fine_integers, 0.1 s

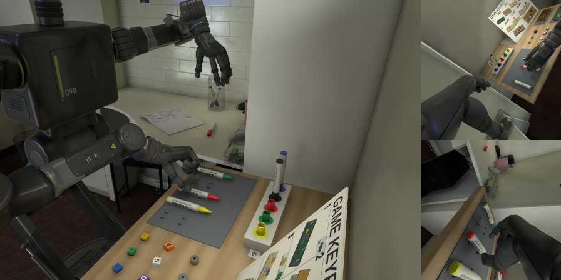R 418 30 41, 64 6 -77, -1 100 7, 22, tips 15 21 124, 15 73 125, 7 44 74, -10 40 66, -21 39 59. L 336 274 266, 0 -1 -100, -91 42 -1, 96, tips 15 12 123, 21 -106 124, 4 -106 125, -13 -107 122, -28 -104 102. Base. Camera 778 -550 513, -42 79 -45, 88 47 1
41808,2970,4086,183,24489,839,2202,1493,2124,12423,1458,7267,12542,655,4384,7423,-983,4046,6588,-2097,3871,5931,33563,27404,26609,16908,-26470,121,9600,1506,1200,12308,2108,-10565,12424,399,-10619,12530,-1252,-10690,12154,-2812,-10437,10222,0,0,0

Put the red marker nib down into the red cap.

41563,2851,3747,-493,24142,795,2200,1423,2058,12392,1437,7352,12564,648,4397,7378,-995,4040,6527,-2069,3861,5922,33574,27419,26585,16905,-26469,109,9600,1506,1200,12308,2108,-10565,12424,399,-10619,12530,-1252,-10690,12154,-2812,-10437,10222,-2,3,-1
